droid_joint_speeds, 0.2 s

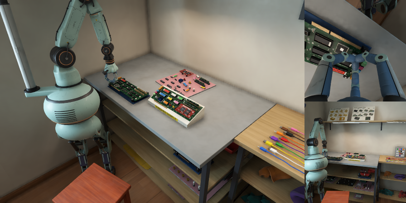R joints 55 26 144 43 9 -133, 141 -243 41, -1 0 -100, 82 57 0, 0, tips 0 -8 133, 6 4 134, -7 4 133. Torso joints 281. Base. Camera -1304 -469 805, 83 -2 -55, -7 -100 -6

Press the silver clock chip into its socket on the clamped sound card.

[0.00, 0.00, 0.00, 0.01, 0.00, -0.01, 1.00, 0.000, 0.000, 0.000, 0.000, 0.000, 0.000, 0.000, 0.000, 0.000, 0.000, 0.000, 0.000, 0.00]
